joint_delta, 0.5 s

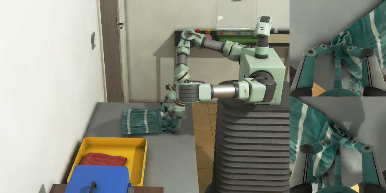R joints 104 24 -124 115 -131 70 77, 496 -99 821, 31 2 -95, -95 -5 -31, 45, tips 0 -30 147, 26 15 146, -27 15 146. L joints 97 22 -114 116 -137 85 80, 477 75 820, 30 3 -95, 95 7 31, 30, tips 0 25 145, 19 -11 144, -19 -11 144. Torso joints 300. Base. Camera 445 1838 1891, 9 -89 -45, -100 -8 -2

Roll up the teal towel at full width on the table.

R501500503491515497488490t500506500i496498500m505497500 L502502500500498500500470t500478491i476513486m524514486 B500500500
